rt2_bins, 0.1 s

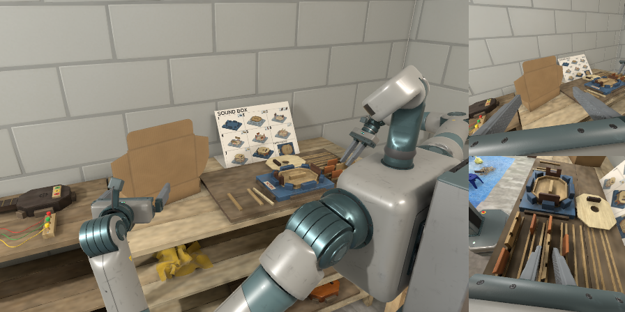R 534 -555 62, 16 62 -77, 97 -25 0, 28. L 511 433 289, 77 -61 -17, -62 -79 3, 128. Base. Camera -262 704 737, 72 -55 -41, -61 -79 -2

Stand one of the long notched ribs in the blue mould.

0 128 128 128 128 128 128 255 128 128 128 128 128 128 0 128 128 128
